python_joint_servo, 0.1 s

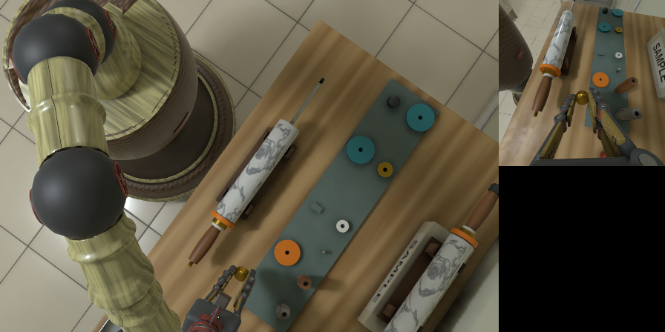R joints 37 26 28 86 29 67 24, 508 -208 103, -2 58 -82, 98 16 9, 26. Torso joints 239. Base. Camera 467 -99 1352, -6 7 -100, 83 56 -1
arm.servo_j([0.654, 0.445, 0.497, 1.492, 0.508, 1.175, 0.415])
arm.gripper.move(0.026)
torso.move(0.239)
base.move(0.000, 0.000, 0.000)

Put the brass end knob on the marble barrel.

arm.servo_j([0.752, 0.559, 0.467, 1.402, 0.533, 1.351, 0.376])
arm.gripper.move(0.018)
